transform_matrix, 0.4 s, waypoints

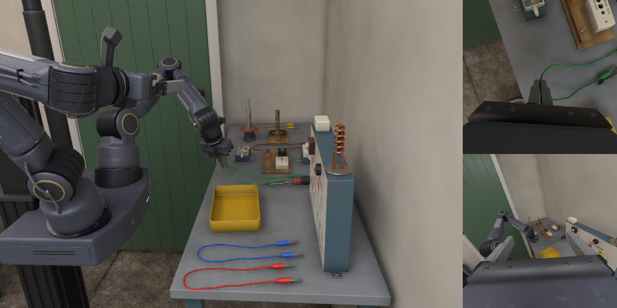R 329 -203 486, 32 94 -13, 94 -33 -12, 110. L 389 346 67, 18 37 -91, 91 -42 0, 2. Base. Camera 573 -1003 625, -11 93 -36, 99 9 -5
right matrix: 0.152 0.935 0.320 0.329 0.083 -0.334 0.939 -0.203 0.985 -0.116 -0.128 0.486; gripper: 0.110
left matrix: 0.381 0.908 0.175 0.389 0.827 -0.419 0.375 0.346 0.414 0.002 -0.910 0.067; gripper: 0.002
base: 0.000 0.000 0.000

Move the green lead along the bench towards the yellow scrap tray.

right matrix: 0.151 0.935 0.320 0.329 0.083 -0.335 0.939 -0.203 0.985 -0.115 -0.128 0.486
left matrix: 0.383 0.908 0.172 0.359 0.829 -0.420 0.370 0.346 0.408 0.001 -0.913 0.023; gripper: 0.030
